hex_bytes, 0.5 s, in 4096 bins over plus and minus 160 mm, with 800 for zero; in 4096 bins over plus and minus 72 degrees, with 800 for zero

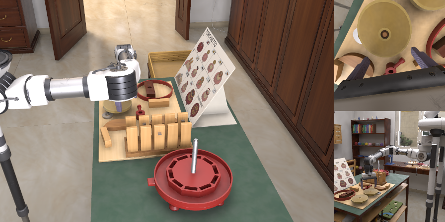R -153 796 1241, 0 100 1, 45 -1 89, 110. Base. Camera 858, 1 56 83, 100 -2 0

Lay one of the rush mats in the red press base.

8AD7FD8E0800800800000800800800
